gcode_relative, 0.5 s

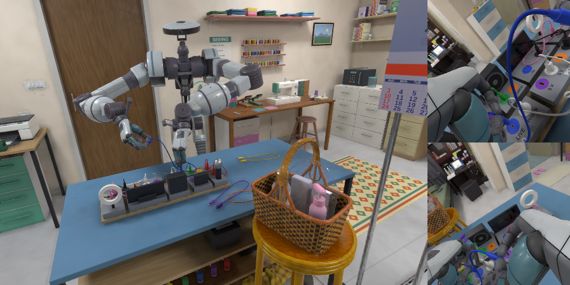R 714 -236 189, 12 79 -60, 92 -32 -24, 0, tips 24 45 133, 27 69 136, 9 55 79. L 773 -94 91, 6 5 -100, -98 18 -5, 0, tips 24 -46 133, 28 -67 136, 9 -56 79. Base. Camera 1792 -116 576, -92 16 -35, 19 98 -4

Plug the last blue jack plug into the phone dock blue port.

T1 G91 G1 X0.1 Y0.4 Z0.2
T2 G91 G1 X0.6 Y-0.4 Z-0.8
